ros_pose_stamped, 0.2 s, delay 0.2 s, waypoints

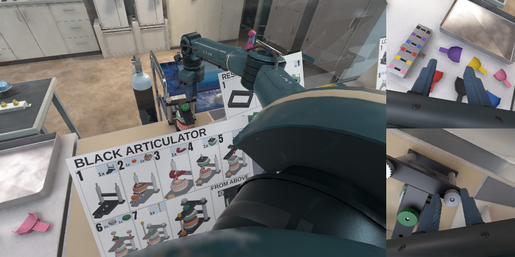R 520 -555 987, 0 0 -100, 12 -99 0, 31. L 541 388 1139, 68 -19 -71, -26 -97 0, 43. Base. Head -49 43. Camera 84 -62 1419, 48 -55 -69, -75 -66 0
right_pose: {position: {x: 0.5200, y: -0.5555, z: 0.9873}, orientation: {x: 0.998, y: 0.058, z: -0.002, w: 0.001}}
right_gripper: {position: 0.0305}
left_pose: {position: {x: 0.5412, y: 0.3881, z: 1.1394}, orientation: {x: 0.917, y: -0.120, z: 0.376, w: 0.052}}
left_gripper: {position: 0.0432}
base: {forward: 0.0000, left: 0.0000, turn_left: 0.000}
head: {pan: -0.852, tilt: 0.756}

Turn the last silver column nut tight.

right_pose: {position: {x: 0.5209, y: -0.5552, z: 0.9873}, orientation: {x: 0.999, y: 0.052, z: -0.003, w: 0.003}}
right_gripper: {position: 0.0186}
left_pose: {position: {x: 0.5415, y: 0.3880, z: 1.1397}, orientation: {x: 0.918, y: -0.121, z: 0.374, w: 0.053}}
base: {forward: 0.0003, left: 0.0005, turn_left: 0.001}
head: {pan: -0.850, tilt: 0.756}
